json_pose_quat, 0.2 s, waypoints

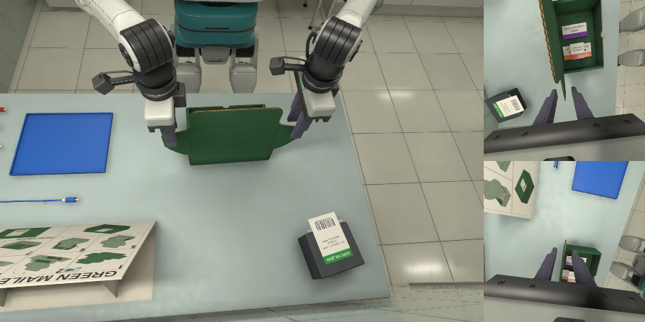R 594 -124 204, 0 0 -100, -100 -3 0, 38. L 579 170 204, 0 0 -100, -100 -4 0, 36. Base. Camera 923 -36 781, -40 11 -91, 7 99 9
{"right": {"position": [0.594, -0.124, 0.204], "rotation": [0.000, 0.719, -0.695, 0.000], "gripper": 0.038}, "left": {"position": [0.579, 0.170, 0.204], "rotation": [0.001, 0.721, -0.693, 0.000], "gripper": 0.036}, "base": [0.000, 0.000, 0.000]}

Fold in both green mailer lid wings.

{"right": {"position": [0.592, -0.124, 0.184], "rotation": [-0.004, 0.714, -0.700, 0.002]}, "left": {"position": [0.580, 0.170, 0.184], "rotation": [0.001, 0.718, -0.696, 0.001]}}
